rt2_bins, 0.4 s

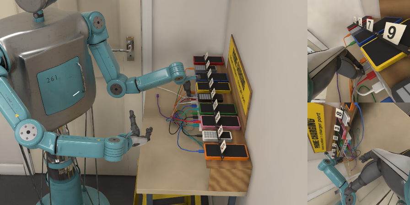R 432 124 201, -59 78 21, 35 48 -80, 96, tips 15 -12 123, 21 106 124, 4 106 125. L 354 552 91, 21 18 -96, 64 -77 0, 0, tips 14 -34 124, 17 -51 125, 6 -43 70. Base. Camera 1227 -711 1072, -54 62 -56, 75 66 0

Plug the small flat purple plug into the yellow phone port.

0 128 128 128 128 128 128 0 128 128 128 128 128 128 128 128 128 128 128 128 128 128 128 234 128 131 128 127 119 127 128 128 129 128 128 128
